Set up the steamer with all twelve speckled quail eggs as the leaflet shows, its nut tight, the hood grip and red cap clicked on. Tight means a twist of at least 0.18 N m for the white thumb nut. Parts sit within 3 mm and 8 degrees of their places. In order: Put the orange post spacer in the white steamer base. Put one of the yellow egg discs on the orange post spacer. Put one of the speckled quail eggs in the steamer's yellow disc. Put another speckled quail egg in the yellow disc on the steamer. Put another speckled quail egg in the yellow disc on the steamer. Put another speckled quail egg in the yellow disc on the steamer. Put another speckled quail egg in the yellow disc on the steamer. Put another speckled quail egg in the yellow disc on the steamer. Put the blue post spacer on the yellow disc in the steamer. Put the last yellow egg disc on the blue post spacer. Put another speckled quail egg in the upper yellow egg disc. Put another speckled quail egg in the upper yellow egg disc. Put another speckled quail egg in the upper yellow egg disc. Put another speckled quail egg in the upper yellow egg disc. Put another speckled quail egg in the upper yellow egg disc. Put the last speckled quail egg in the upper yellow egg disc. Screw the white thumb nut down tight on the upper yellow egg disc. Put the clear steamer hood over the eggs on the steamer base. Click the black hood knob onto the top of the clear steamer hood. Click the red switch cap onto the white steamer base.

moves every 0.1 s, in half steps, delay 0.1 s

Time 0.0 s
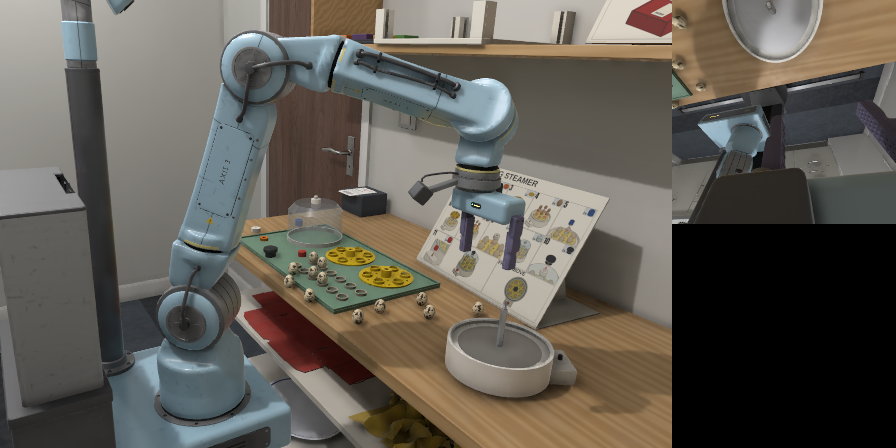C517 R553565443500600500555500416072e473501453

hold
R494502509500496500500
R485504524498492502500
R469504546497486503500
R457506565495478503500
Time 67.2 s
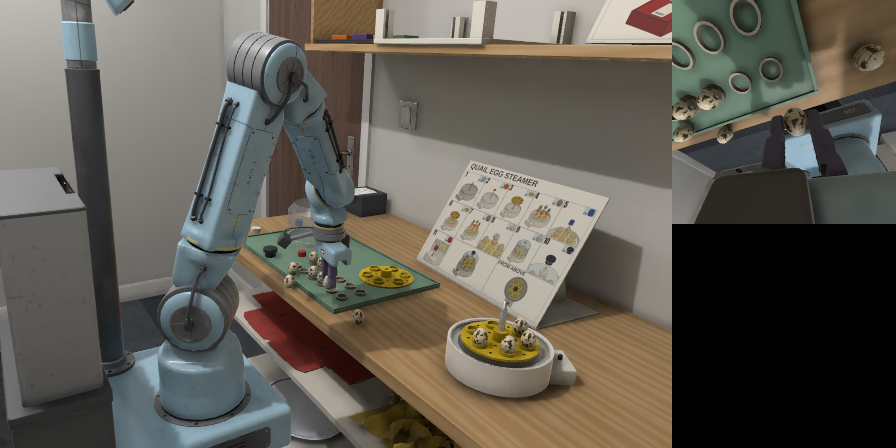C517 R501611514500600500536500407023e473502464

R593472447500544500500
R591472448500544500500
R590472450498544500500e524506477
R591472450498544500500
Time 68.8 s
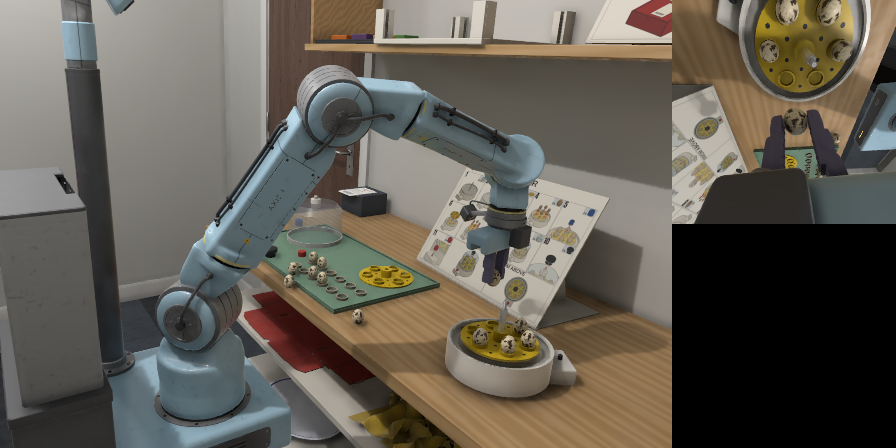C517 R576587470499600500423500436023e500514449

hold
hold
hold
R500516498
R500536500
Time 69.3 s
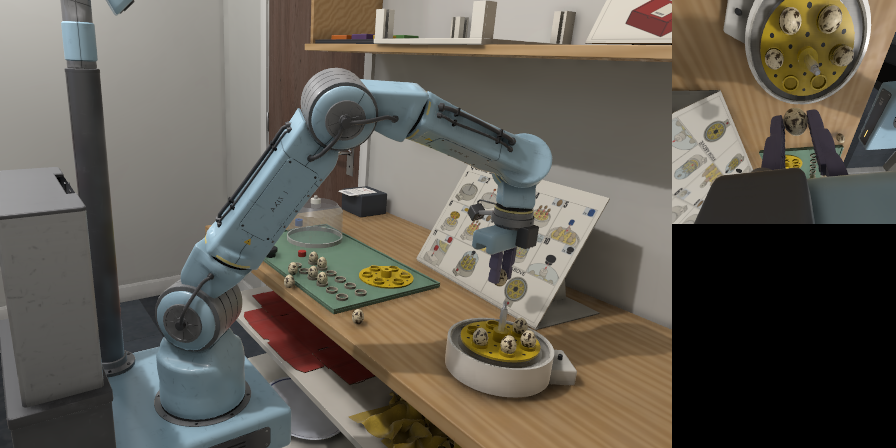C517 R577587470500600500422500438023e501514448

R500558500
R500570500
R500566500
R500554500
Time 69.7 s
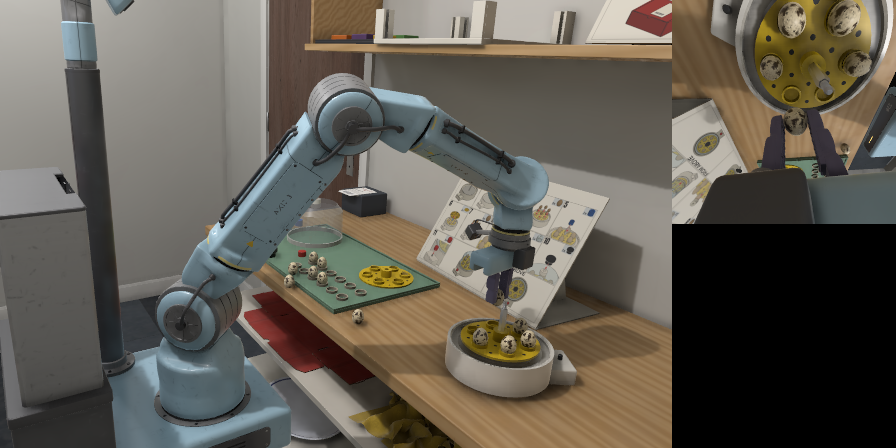C517 R577598469500600500422500438023e505517448

R500534500
R500522500500502500503
hold
hold
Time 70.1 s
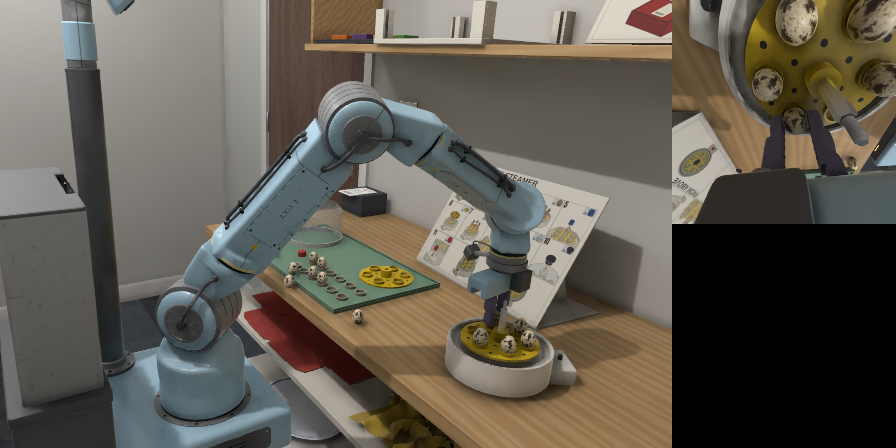C517 R577607469500600500422500438024e508519448

R500500502
R502500502500500500505
R502500502
R502500502
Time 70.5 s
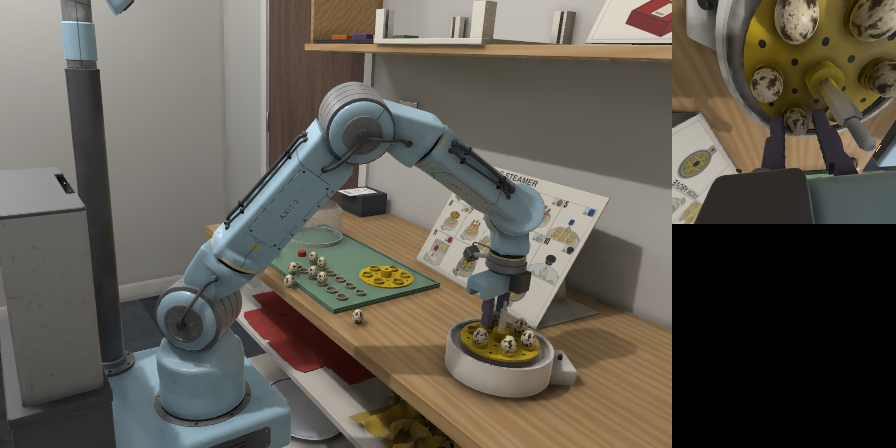C517 R577607470500600500421500438031e508519448

hold
hold
hold
R500482500
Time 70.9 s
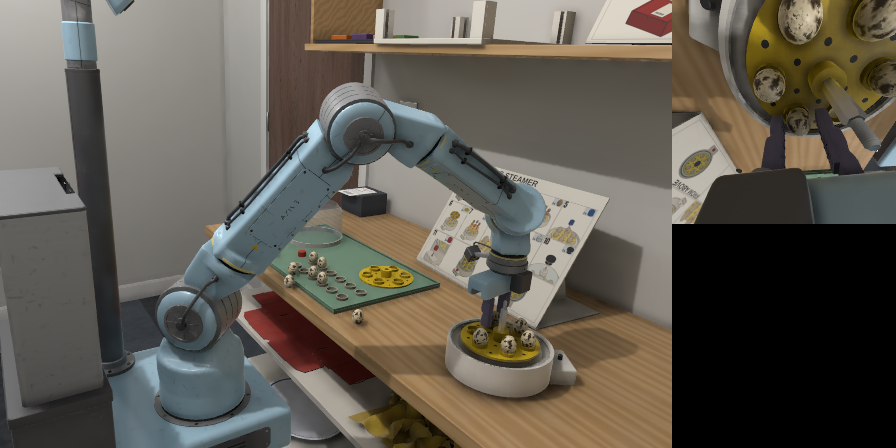C517 R578607470500600500421500438031e508519448

R495466503500498500500e487490497
R471466518500490500500e471480500
R448480534500480500500e461472508
R427494548500472500500e454468514
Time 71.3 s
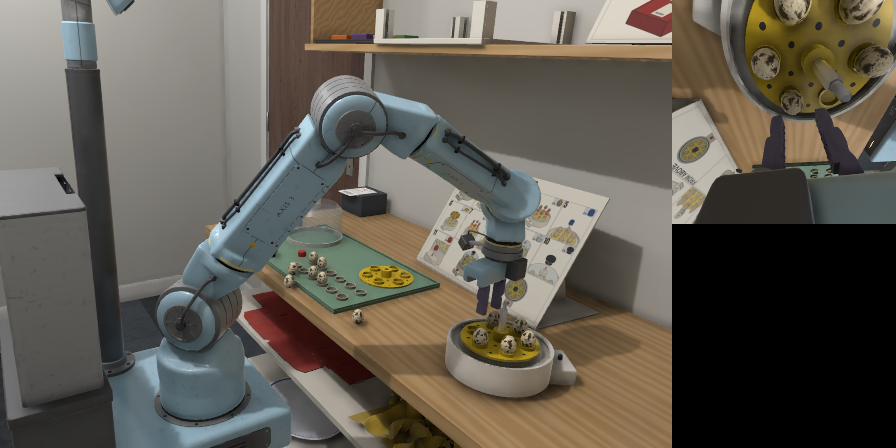C517 R574601473500600500425500434031e505517448

R418504554500470500500e454470516
R414510557500470500500e457474517
R412512558500468500500
R414510557500468500500
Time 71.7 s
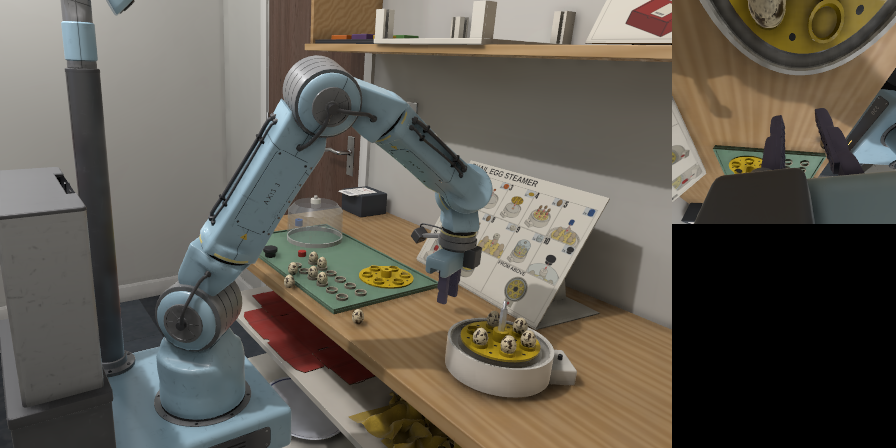C517 R554603486500600500444500417031e493509452

R415510559500468500500
R412512558498468500500
R414512555498468502500
R412510558500468502500
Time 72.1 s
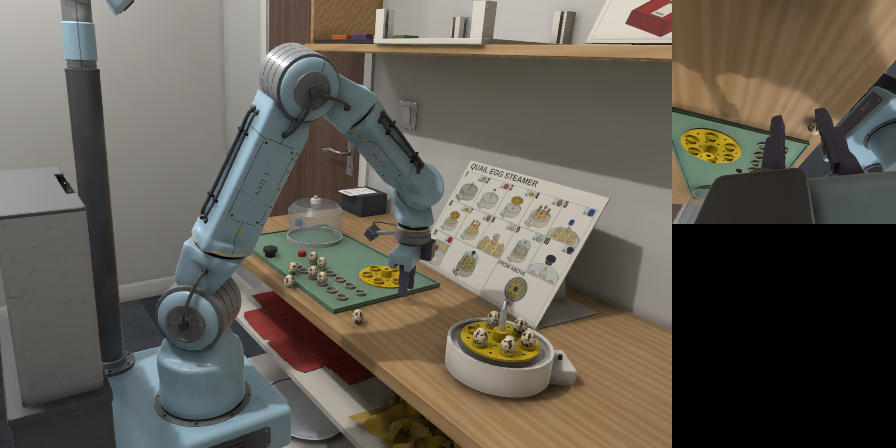C517 R537605497500600500462500407031e486506457

R414510557502468500500e473490518
R414512557500470500500e479494517
R416512557500470500500
R414510557500468500500
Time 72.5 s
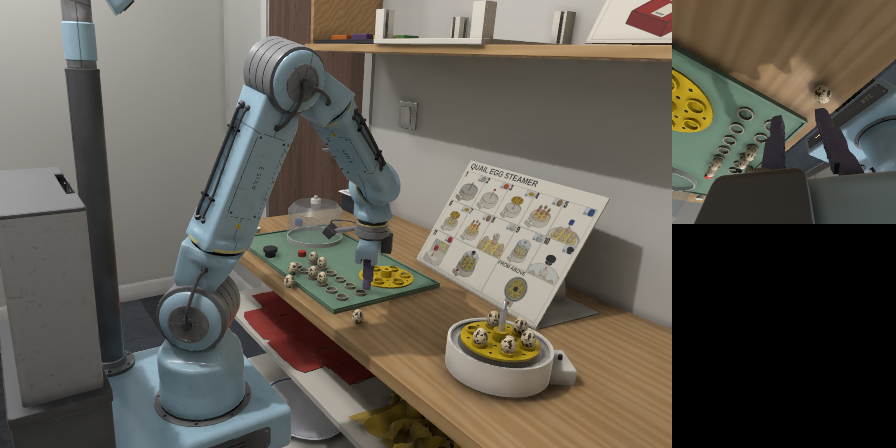C517 R519608510500600500485500401031e480504461

R414510557500468502500
R418512556500470502500
R416512555500470500500
R414510555500468500500
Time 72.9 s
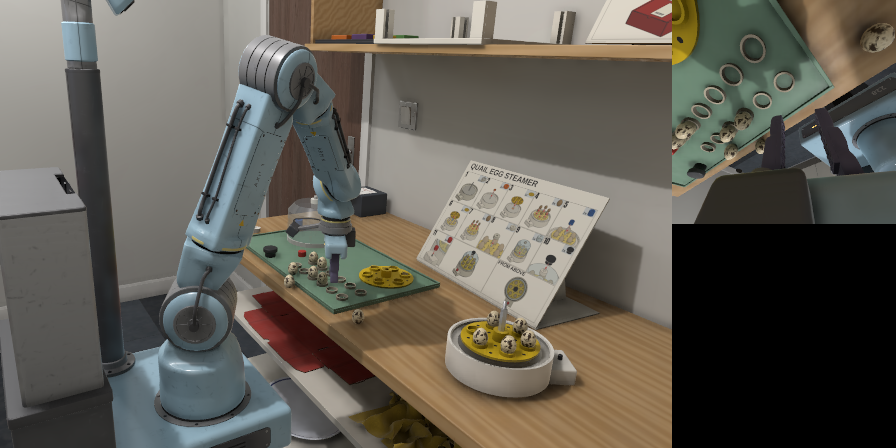C517 R500610523500600500509500400031e477504467

R414510557500468502500e509508535
R420512554500470502500e514510538
R427510550500472500500e511510541
R445506538500480500500
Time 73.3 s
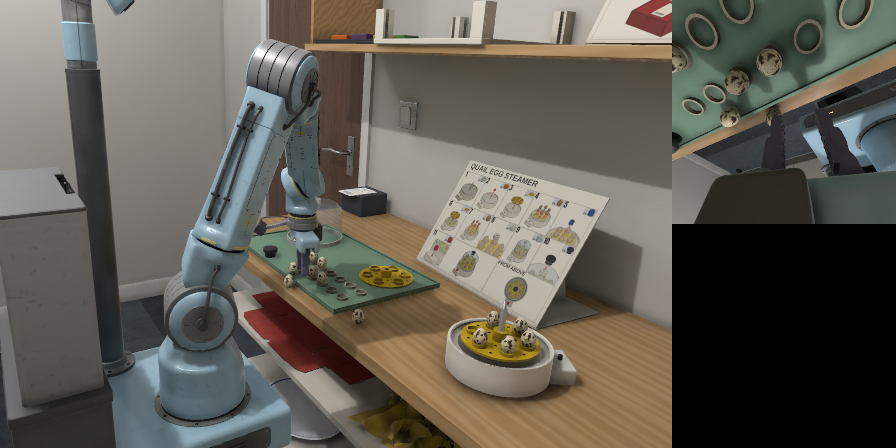C517 R482612535500600500532500405031e478505475

R463504526500486500500
R482502512
hold
hold
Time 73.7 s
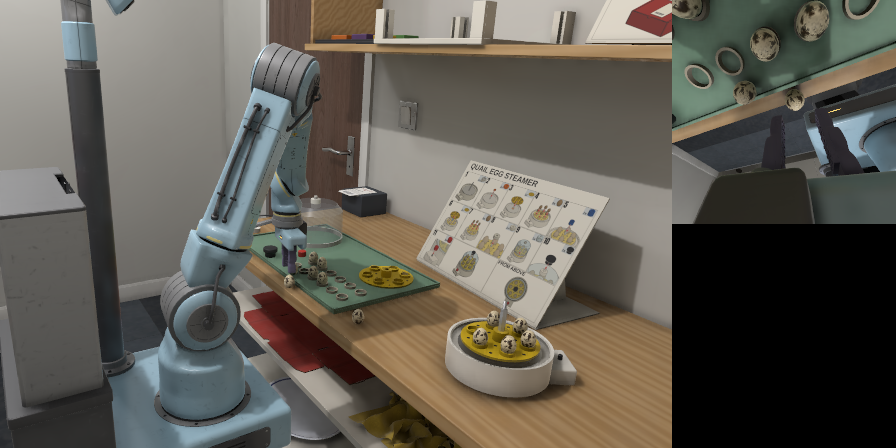C517 R475613540500600499540499408031e479506481

R500512500
R500524500
R502532502
R504534501
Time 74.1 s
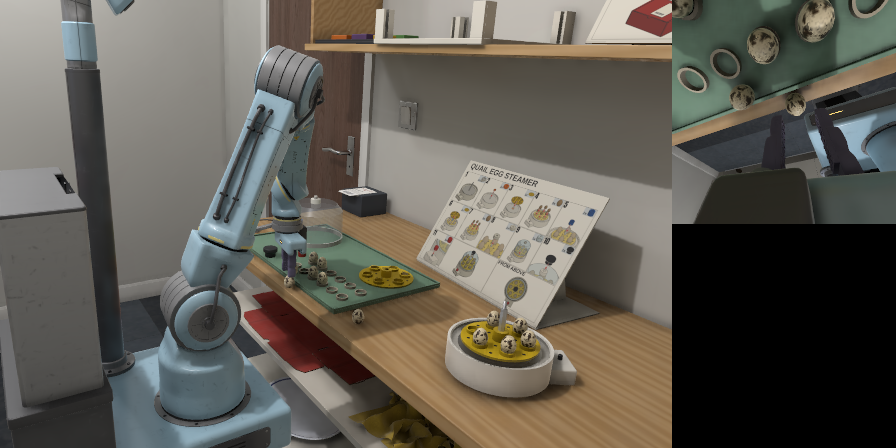C517 R476617540500600499540499408031e480507482

R502528502
R500520500502500500490
R499510496
R501504496
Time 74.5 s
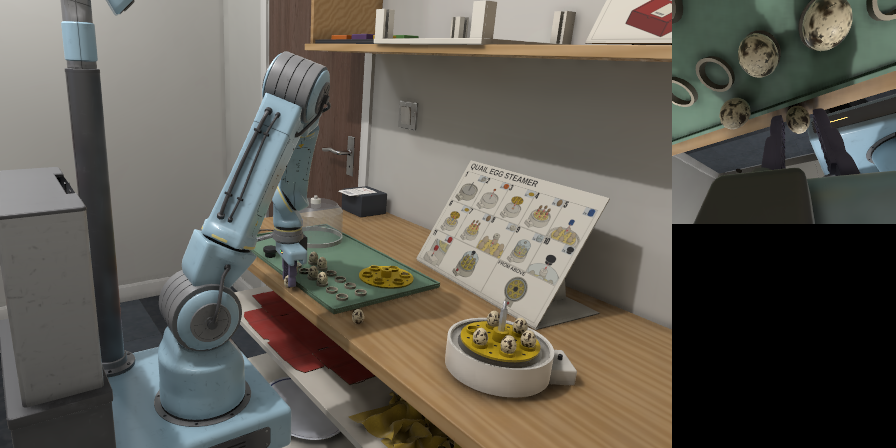C517 R476622540500600500540500408025e483510487

hold
R502500500
hold
hold
R500482500
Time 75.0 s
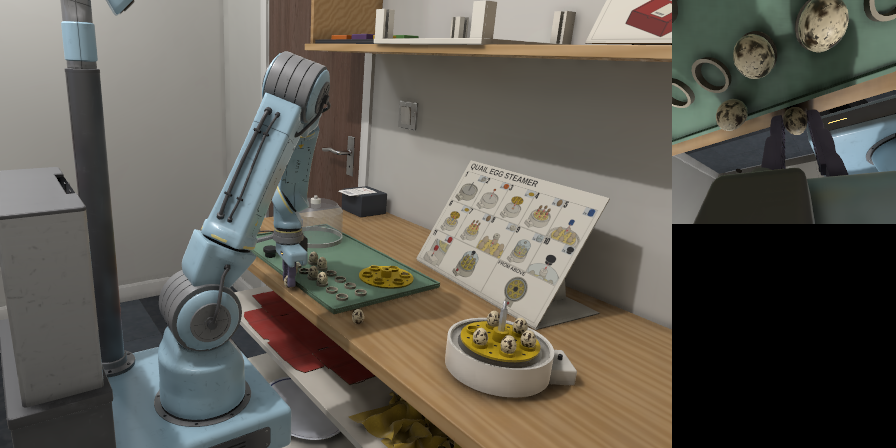C517 R476622539500600500540500408023e483510486

R505462497
R526454478500504500500
R552458458498508500500e486478435
R569466442500510502500
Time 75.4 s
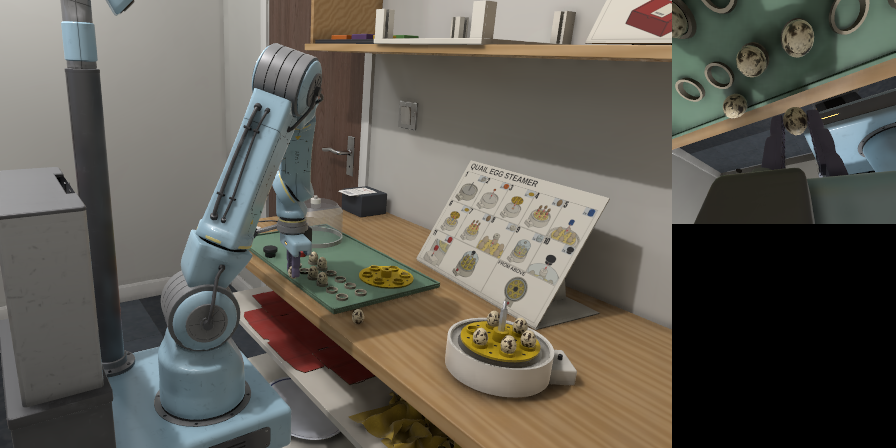C517 R480614536501600500538500407023e480507480

R578472436500510502500
R581474431500510500500
R582474433500512498500
R582474433500512498500
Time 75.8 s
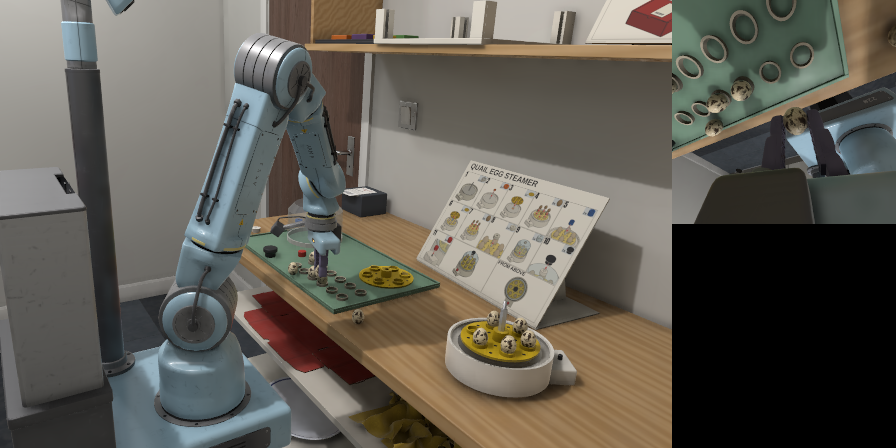C517 R499607520500600501529500404023e474502464

R580476436498512500500
R584476433498512500500
R582476433500512500500e504500471
R580474434500510500500e510502469
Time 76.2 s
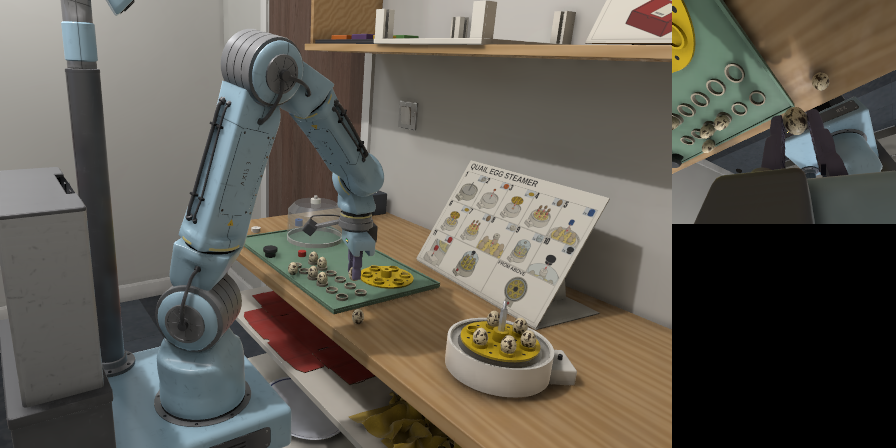C517 R517602505500600500520500402023e472501458

R582474433500510500500e515504472
R582476433500512498500e519506473
R582476433500512498500
R582474433500512500500
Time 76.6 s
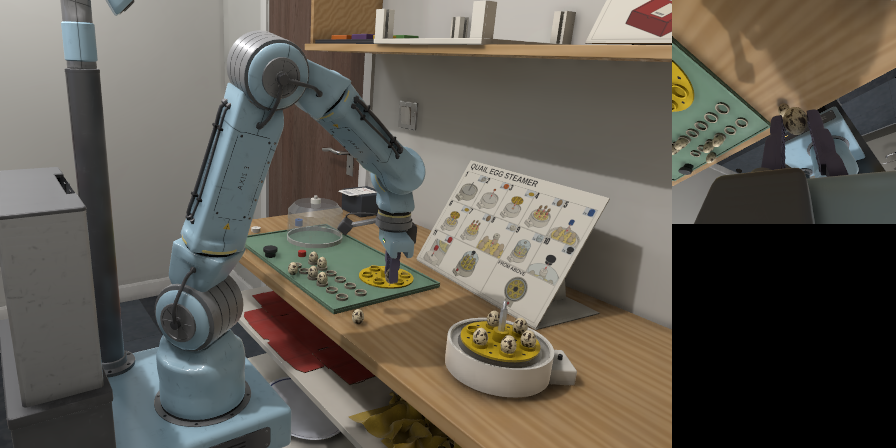C517 R532597492500600500513500401023e475502453

R580476434500512500500
R582476433498512500500
R580476436498512500500
R579476438500512500500
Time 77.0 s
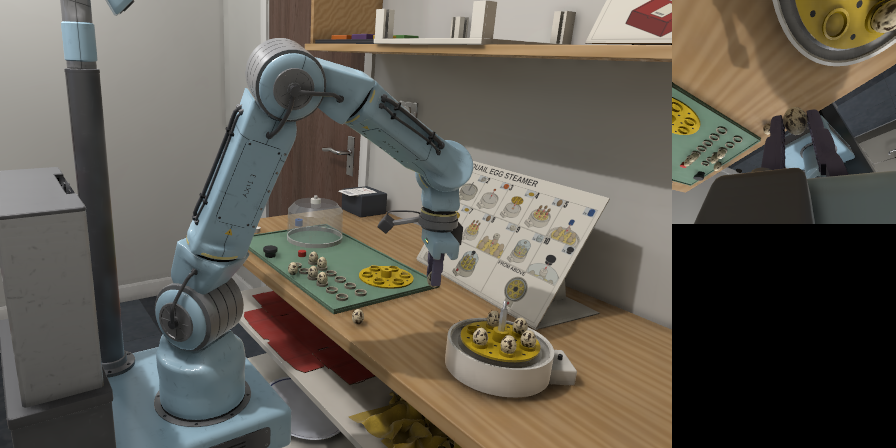C517 R552591476499600500503500400023e484506446

R571478440500510498500e538520469
R554484454500508498500
R536490470
R519494486500502500500
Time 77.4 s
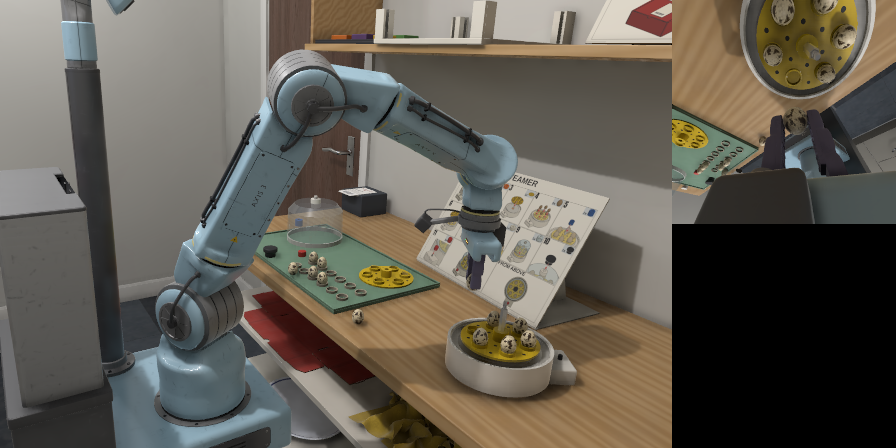C517 R563587466500600500498500400023e490509442

hold
hold
hold
hold
R500516502
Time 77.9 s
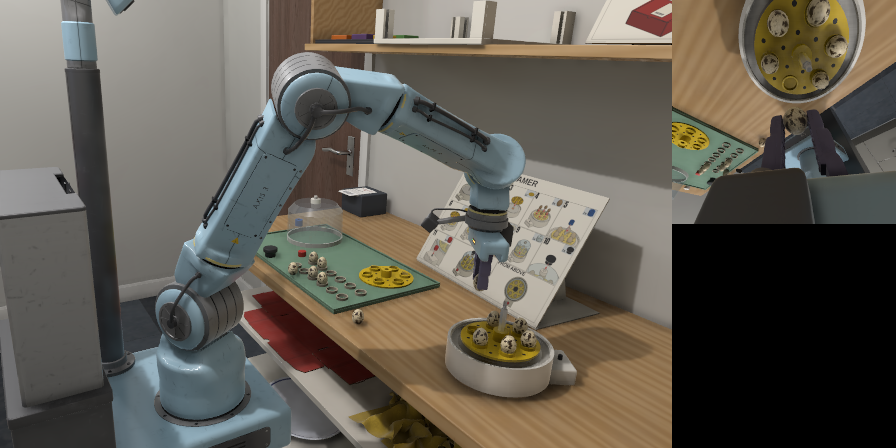C517 R565587465500600500497500400023e491510441

R500536502
R500558500
R500570500
R500568502
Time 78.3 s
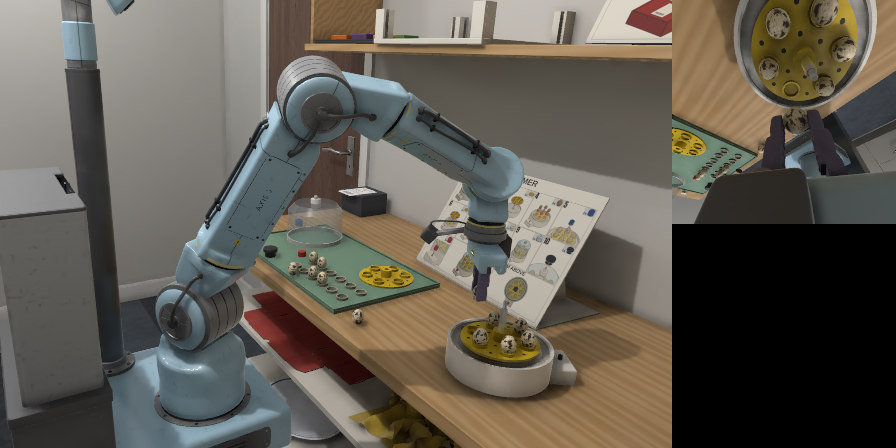C517 R565594465500600500497500400023e494511440

R500554500
R498536500
R500522500500500500503
R500510500
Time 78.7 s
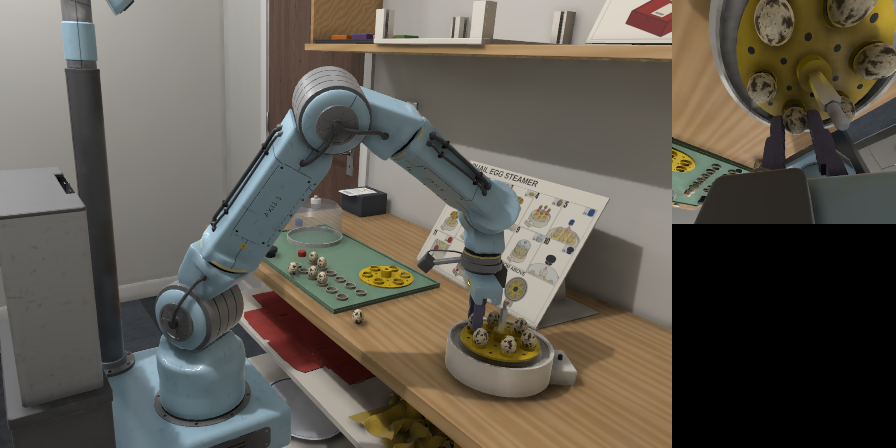C517 R565606465500600500497500400023e499514439

hold
hold
R500500502500500500505
R501500504
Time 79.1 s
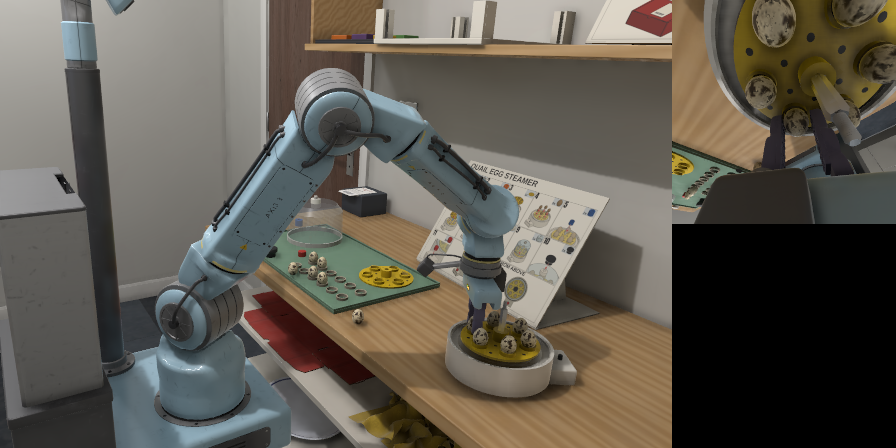C517 R565607465500600500497500400026e500515439

hold
hold
hold
R500496500e501498494
R500484500e501486494
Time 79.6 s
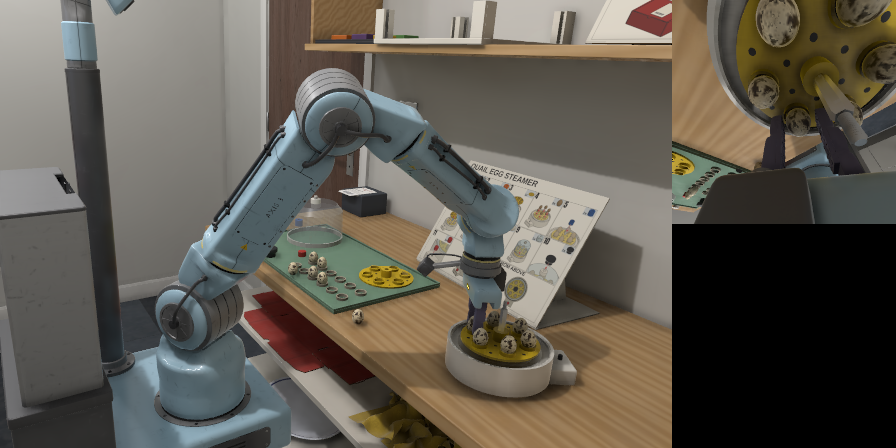C517 R565607466500600500497500400031e500515439

R500468500e500468498
R500454502e498456500
R500446500e494452501
R500450500e496456501
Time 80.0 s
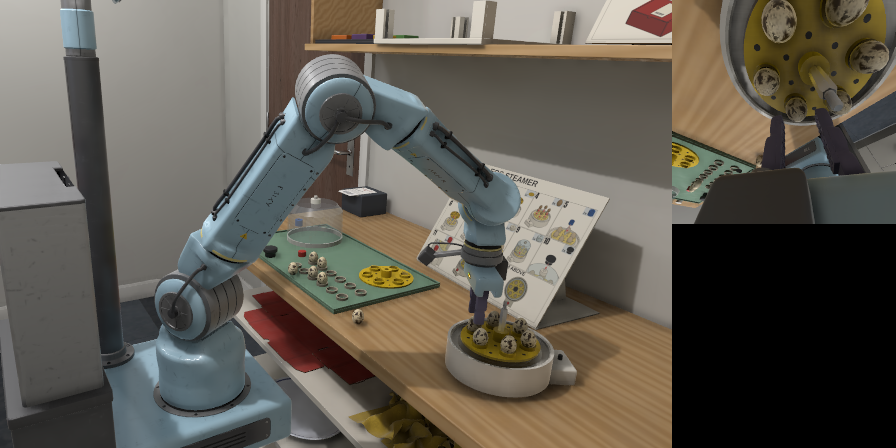C517 R565601466500600500497500400031e500509439

R500458500e498458500
R500460500e500458500
R500460500e500458500
R500466500e503462497
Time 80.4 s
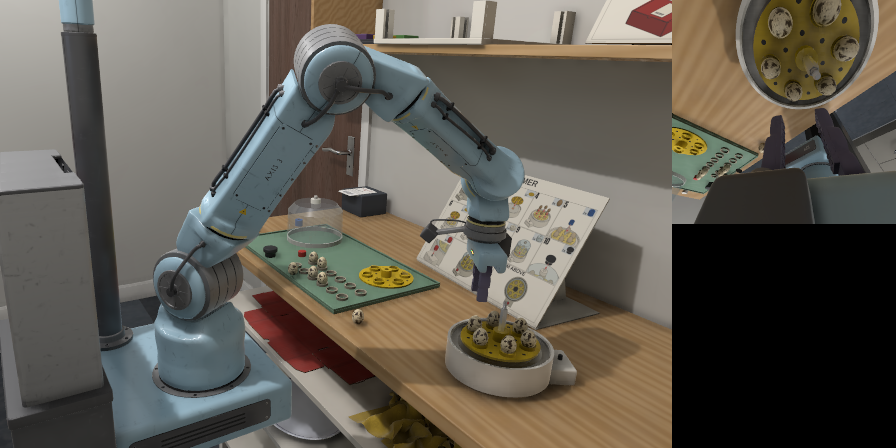C517 R565590466500600500497500400031e499500439

R500482500e505472497
hold
hold
hold
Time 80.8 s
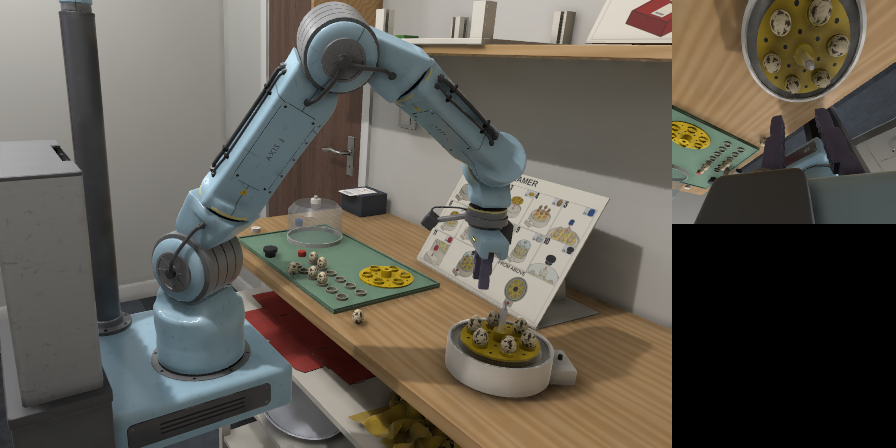C517 R565586466500600500497500400031e500494439

hold
hold
B500504500
B500516500
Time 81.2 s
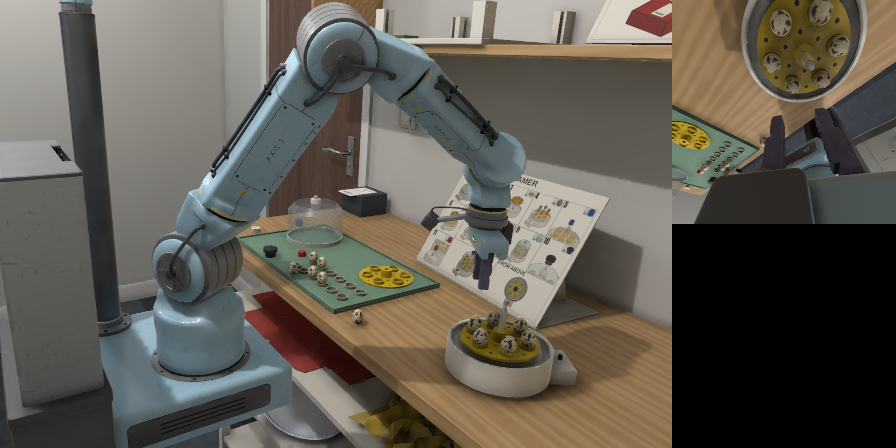C517 R565586466500600500497500400031e500494439

B500531500
R497498505 B500543500
B500552500
B500556500
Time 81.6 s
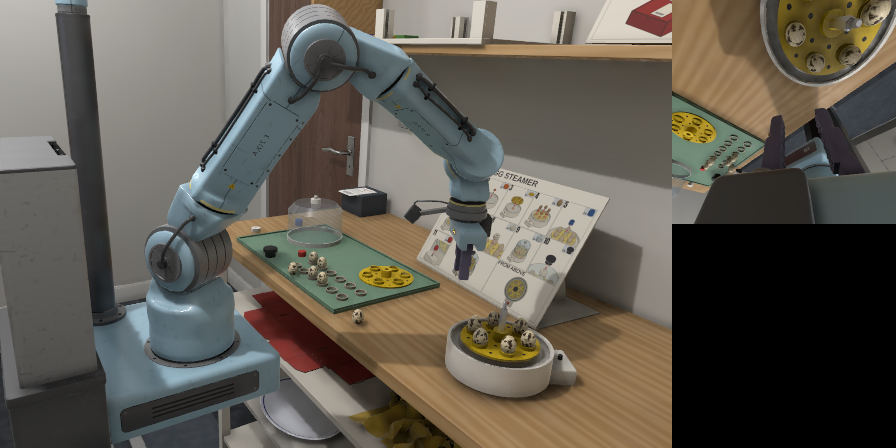C517 R557586477500600500497500400031e494494448

B501555500
B501549500
B500537500
B500524500
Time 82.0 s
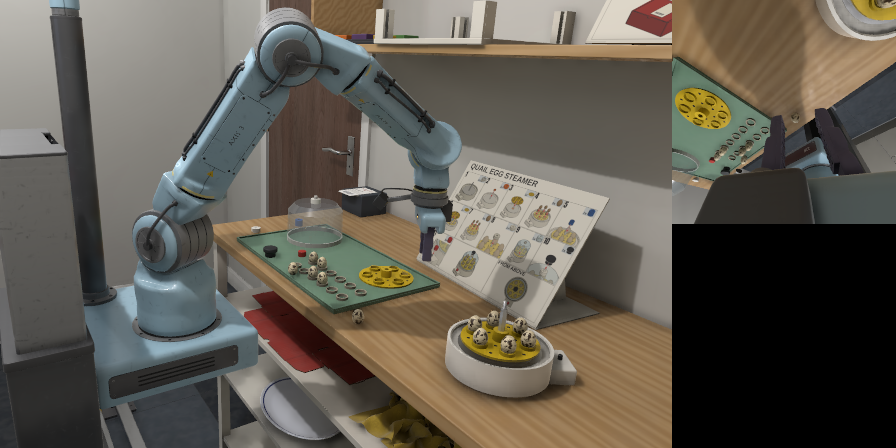C517 R543586498500600500497500400031e479494471

B500510500
hold
R502500498
hold
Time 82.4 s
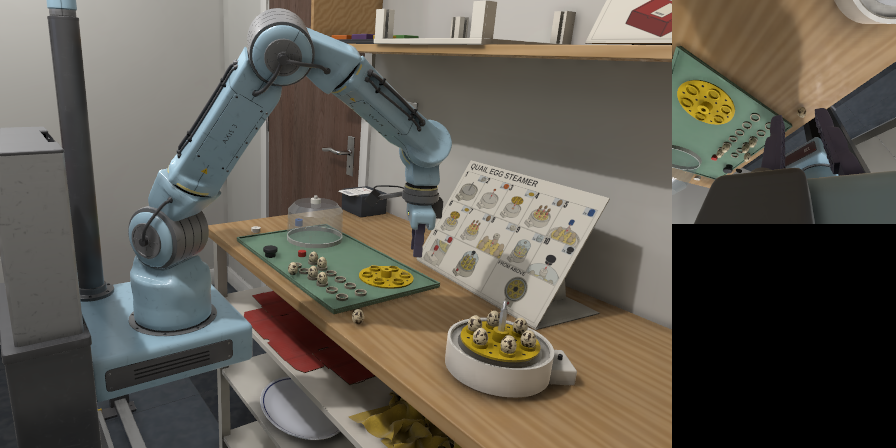C517 R542586500500600500497500400031e478494473

hold
hold
R499482504
R493468514
